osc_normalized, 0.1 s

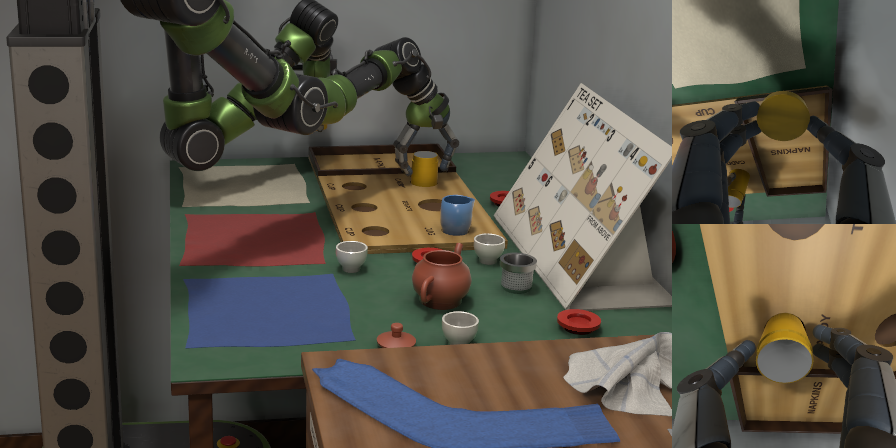R 565 275 53, 0 0 -100, -98 -17 0, 63, tips 0 -41 145, 12 39 147, -12 40 147. L 350 414 112, 0 -1 -100, 18 98 -1, 47, tips 0 32 145, 12 -33 146, -12 -31 146. Base. Camera 159 -1870 763, 10 93 -36, 100 -10 2

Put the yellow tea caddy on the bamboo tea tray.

[0.002, -0.001, 0.036, 0.000, 0.000, 0.000, -0.01, 0.000, 0.000, 0.000, 0.000, 0.000, 0.000, 0.000, 0.000, 0.000, 0.000, 0.000, 0.000, 0.000, 0.000, 0.000, 0.49, 0.000, 0.000, 0.000, 0.000, 0.000, 0.000, 0.000, 0.000, 0.000, 0.000, 0.000, 0.000]
